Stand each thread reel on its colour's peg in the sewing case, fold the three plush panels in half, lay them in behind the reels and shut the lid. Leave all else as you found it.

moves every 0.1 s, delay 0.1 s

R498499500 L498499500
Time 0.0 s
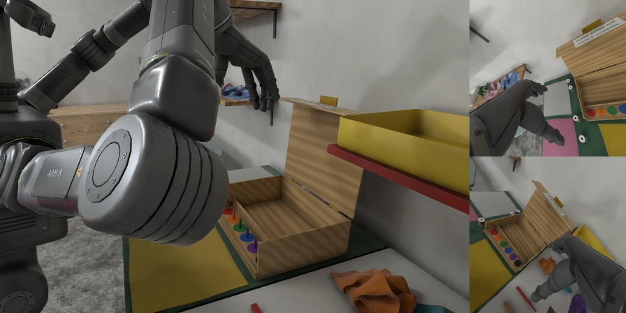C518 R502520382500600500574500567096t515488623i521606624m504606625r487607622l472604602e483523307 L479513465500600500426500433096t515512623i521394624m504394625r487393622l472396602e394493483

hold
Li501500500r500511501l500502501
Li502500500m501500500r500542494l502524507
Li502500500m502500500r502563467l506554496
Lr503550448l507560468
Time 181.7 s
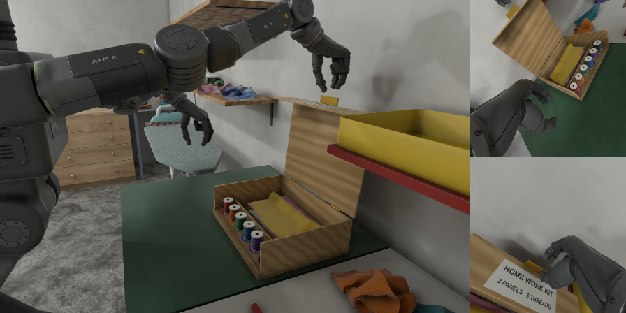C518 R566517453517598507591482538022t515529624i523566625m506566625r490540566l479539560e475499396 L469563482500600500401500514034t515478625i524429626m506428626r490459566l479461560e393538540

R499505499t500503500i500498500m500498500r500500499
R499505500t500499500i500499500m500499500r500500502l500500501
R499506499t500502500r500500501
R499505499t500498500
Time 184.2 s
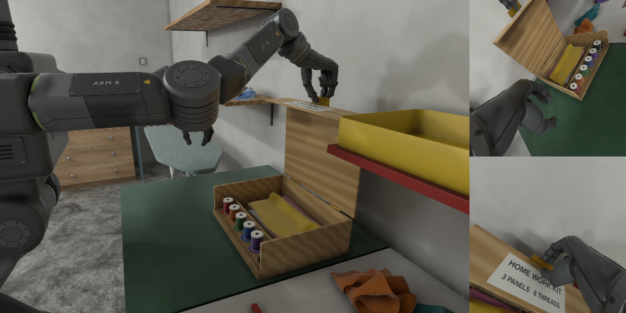C518 R558524450522597509590476537010t515536623i524561625m506561624r490540563l479539557e482514379 L469563482500600500401500514034t515478625i524429626m506428626r490459566l479461560e393538540

R476503488501500497500l500501499
R476503488501500497500
R477503489501500497500r500500499
R478504489502500497500t500496501m500501501r500500502l500500503
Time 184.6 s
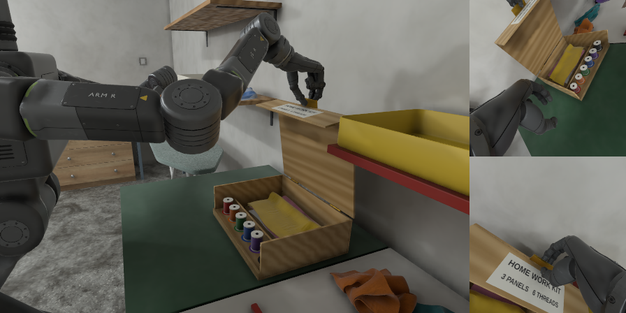C518 R549526446527596511588471537009t515536623i524561625m506560624r490541561l479540555e483521369 L469563482500600500401500514034t515478625i524429626m506428626r490459566l479461560e393538540

R480505490
R482505491501499498500l500500502
R487503494r500500502l500500501
R491502496501500499500r500500502
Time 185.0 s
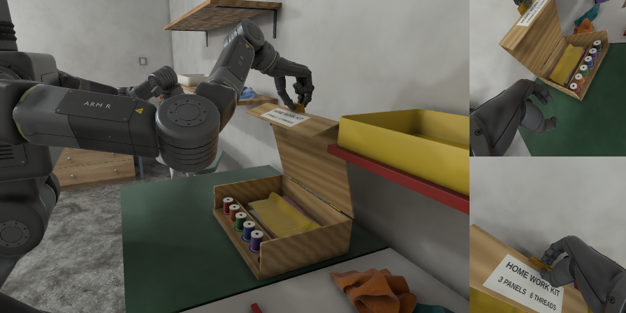C518 R541528443530594513587467537013t515533624i524561625m506561625r490541563l478540558e482527362 L469563482500600500401500514034t515478625i524429626m506428626r490459566l479461560e393538540

Rl500499501
Rr500499501
Rr500499501
Rl501500501
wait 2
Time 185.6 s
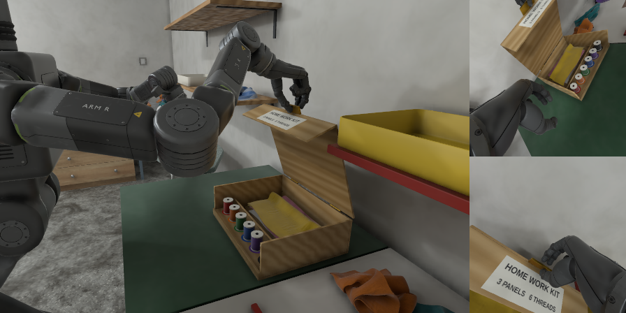C518 R540528442531594513587467536014t515532624i524561625m506561625r490540566l479539560e482528360 L469563482500600500401500514034t515478625i524429626m506428626r490459566l479461560e393538540

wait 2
R500498500t499501500
hold
R499499500
Rt500502500
hold
R497500498500500499500
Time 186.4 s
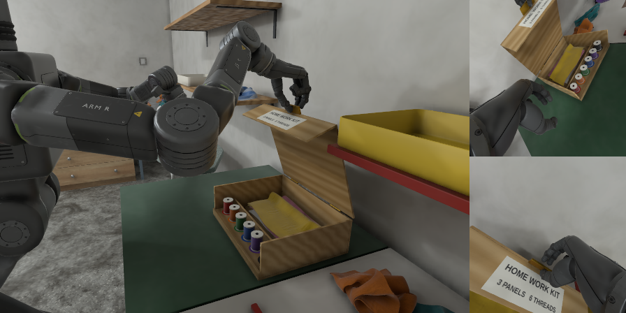C518 R540528442531594513587467536014t514532624i524561625m506561625r490540566l479539560e482528360 L469563482500600500401500514034t515478625i524429626m506428626r490459566l479461560e393538540

R493502496
R488504494500500498500
R483506491501500497500
R479509489501500496500t501500500e497509481
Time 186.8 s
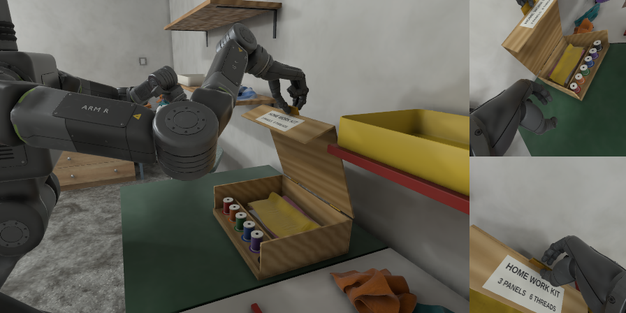C518 R538529442532594513587465536013t515533624i524561625m506561625r490540566l479539560e481529358 L469563482500600500401500514034t515478625i524429626m506428626r490459566l479461560e393538540

R476512488502500496500
R475514488502500496500
R475515488502500496500
R476516488502500496500
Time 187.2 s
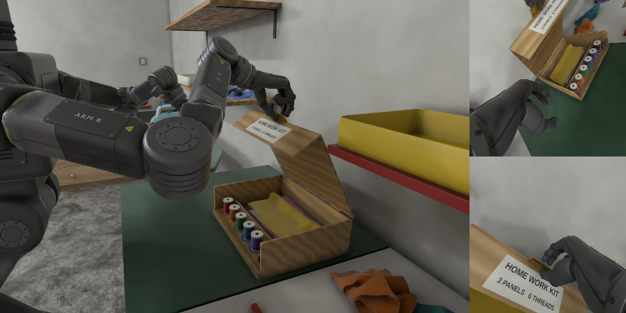C518 R529534438538591516584459535014t515532625i524561625m506561625r490540566l479539560e479534350 L469563482500600500401500514034t515478625i524429626m506428626r490459566l479461560e393538540

R477517489502500496500
R478518489502500496500t499500499
R478519490502500496500
R479520490502500495500
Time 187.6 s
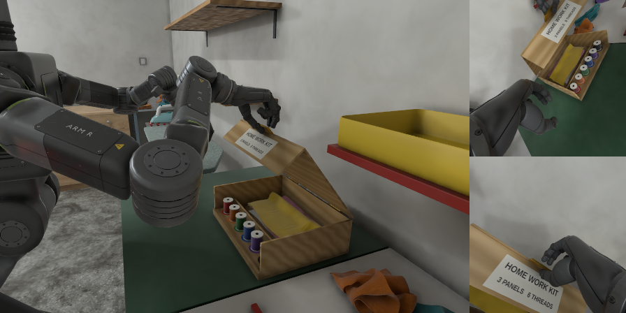C518 R521540434542589518582454534014t515532625i524561625m506561625r490540566l479539560e476541343 L469563482500600500401500514034t515478625i524429626m506428626r490459566l479461560e393538540

R480521490502500494500t500502500
R480522491503500493500
R481523491503500493500e486515482
R482524491503500493500t500503500
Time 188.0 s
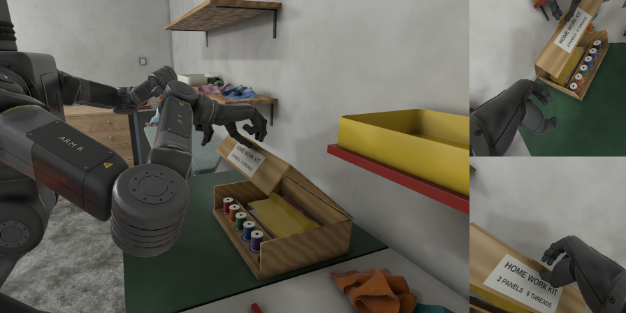C518 R512550430550584521577446532015t515531624i524561625m506561625r490540566l479539560e471548337 L469563482500600500401500514034t515478625i524429626m506428626r490459566l479461560e393538540

R483524492503500493500
R483526493504500493500
R485525493504500492500
R487525493503500492500
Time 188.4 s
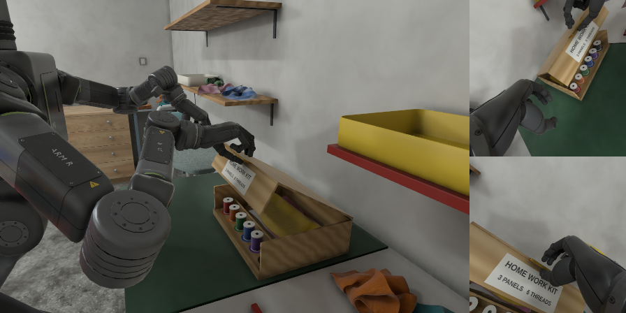C518 R505559428558578524571437530014t515532625i524561625m506561625r490540566l479539560e464554331 L469563482500600500401500514034t515478625i524429626m506428626r490459566l479461560e393538540

R488524494503500493500t500502499
R490523495503500494500e487510491
R491522496503500494500
R492520496502500494500
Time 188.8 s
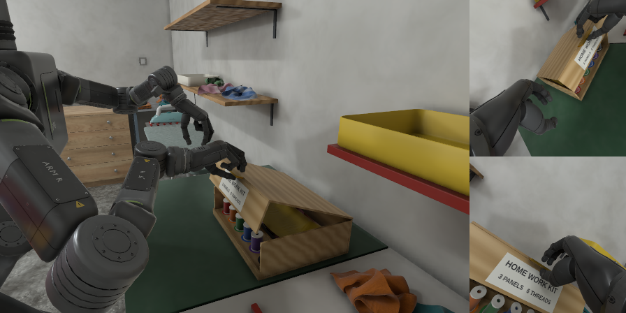C518 R501569425566570527565429527013t515533624i524561625m506561625r490540566l479539560e457560326 L469563482500600500401500514034t515478625i524429626m506428626r490459566l479461560e393538540

R493519497502499495500
R495517498502500496500
R496514498502500497500
R496510498501500497500
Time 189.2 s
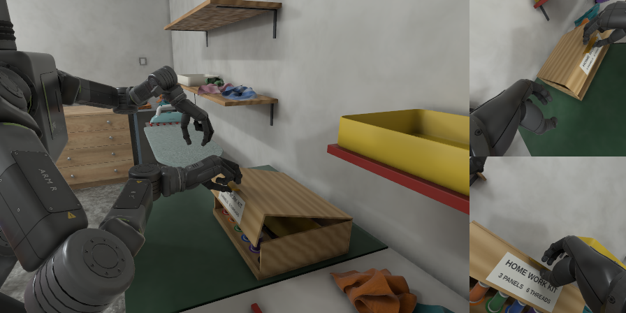C518 R499576425570565529560424526013t515533624i524561625m506561625r490540566l479539560e452564324 L469563482500600500401500514034t515478625i524429626m506428626r490459566l479461560e393538540

R497507499501500498500
R498504499
R499502500
R500499500500500499500
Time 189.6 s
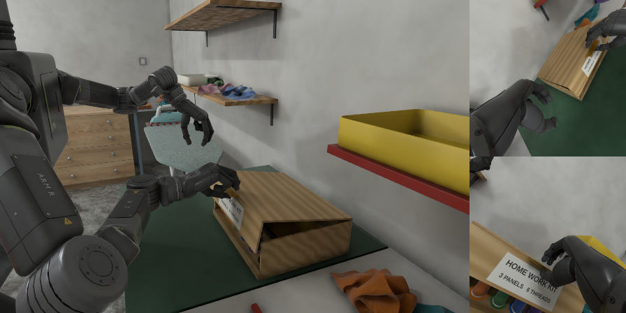C518 R497581424572562530557421524014t515532624i524561625m506561625r490540566l479539560e450566324 L469563482500600500401500514034t515478625i524429626m506428626r490459566l479461560e393538540

hold
hold
R498502500
R497506500501500499500
